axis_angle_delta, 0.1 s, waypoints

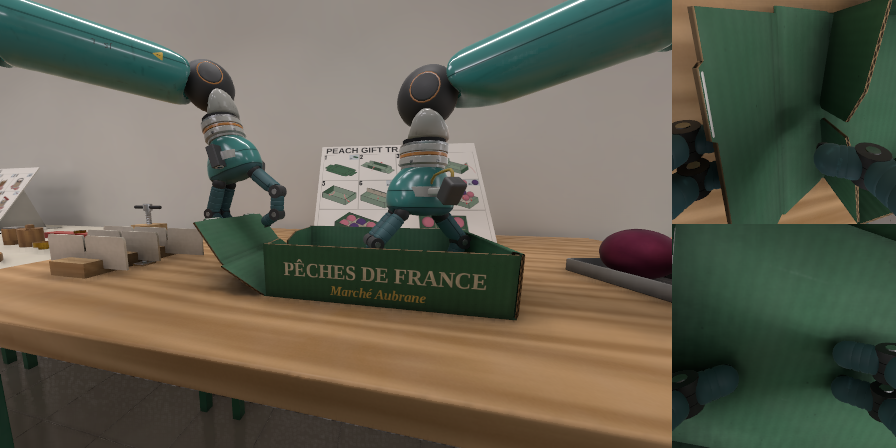R 496 -23 8, -1 2 -100, -34 94 2, 54, tips 0 -35 133, 12 36 136, -12 36 136. L 496 220 64, -1 -30 -95, -7 -95 30, 37, tips 0 26 129, 12 -29 131, -12 -27 131. Base. Camera 177 19 117, 97 21 -12, 21 -98 0

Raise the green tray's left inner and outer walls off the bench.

right position: 0.0 0.0 -1.4; rotation: -0.99 0.06 -0.14 1.6; gripper: 6.7; thumb: 0.0 -0.3 0.1; index: 0.0 0.8 0.4; middle: 0.0 1.3 0.4
left position: 0.3 -1.9 1.3; rotation: -0.54 0.09 0.84 4.8; gripper: 3.2; thumb: 0.0 -0.3 -0.2; index: 0.0 0.6 -0.2; middle: 0.0 0.6 -0.2
base: 0.0 0.0 0.0
